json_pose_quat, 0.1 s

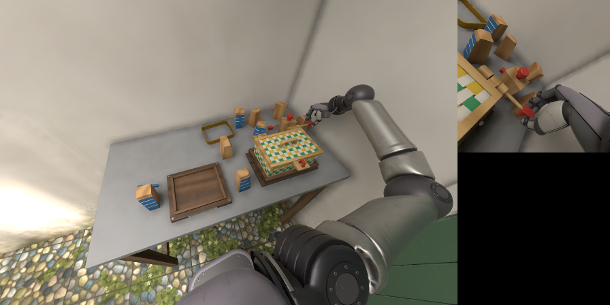R 424 -570 908, 1 2 -100, 98 -19 0, 12, tips 13 27 104, 20 51 105, 5 52 105, -9 35 48. Base. Head -26 51. Camera 118 -36 1336, 56 -27 -78, -43 -90 0
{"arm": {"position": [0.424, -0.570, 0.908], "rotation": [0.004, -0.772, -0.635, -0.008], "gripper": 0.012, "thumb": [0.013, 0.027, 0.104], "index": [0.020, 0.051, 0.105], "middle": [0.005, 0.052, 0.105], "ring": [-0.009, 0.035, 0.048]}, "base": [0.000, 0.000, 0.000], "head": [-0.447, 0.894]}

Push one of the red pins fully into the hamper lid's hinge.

{"arm": {"position": [0.424, -0.567, 0.908], "rotation": [0.005, -0.772, -0.635, -0.009], "gripper": 0.000, "thumb": [0.013, 0.038, 0.101], "index": [0.019, 0.045, 0.104], "middle": [0.005, 0.047, 0.103]}}
